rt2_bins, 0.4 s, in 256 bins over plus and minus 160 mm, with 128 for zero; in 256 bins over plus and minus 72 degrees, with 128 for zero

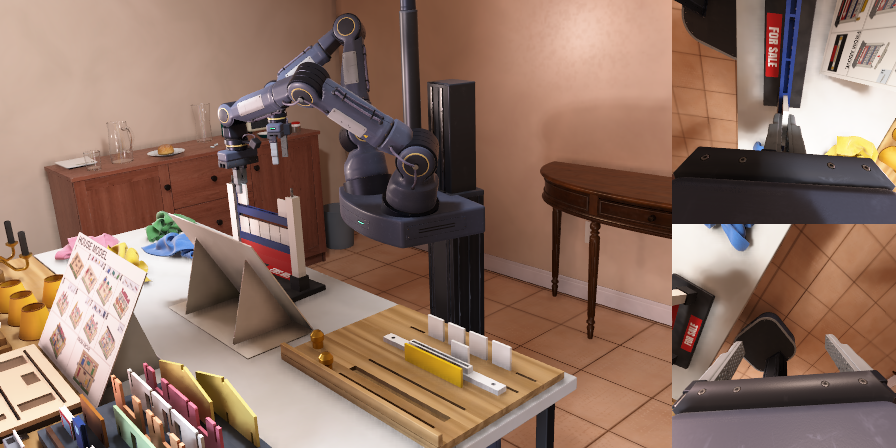R 269 -412 297, 0 0 -100, -52 -85 0, 110. L 469 -149 271, 0 0 -100, 93 36 0, 5. Base. Camera 865 1778 737, -32 -90 -29, -93 35 -7

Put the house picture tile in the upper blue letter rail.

0 128 128 128 128 128 128 0 129 127 121 128 128 128 255 128 128 128
